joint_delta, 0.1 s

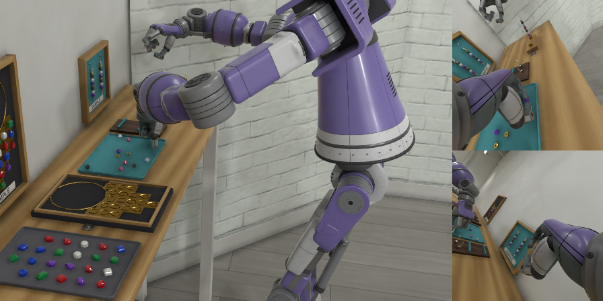R joints 62 27 -27 52 113 -67 -80, 614 -134 155, 26 62 -74, 30 68 67, 8, tips 17 31 106, 18 64 108, 6 43 74, -10 40 66. L joints 65 59 -76 102 81 -40 -22, 439 177 11, 0 -1 -100, -54 84 -1, 1, tips 17 -34 106, 18 -58 108, 6 -44 70, -10 -40 62. Torso joints 519. Base. Camera -265 1495 729, 32 -84 -44, -93 -37 4

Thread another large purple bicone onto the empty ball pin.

R500500500498500499499501t500499500i500500500m500500500r500500501 L515488507546402476660499t500498499i500501500m500500499r500500499
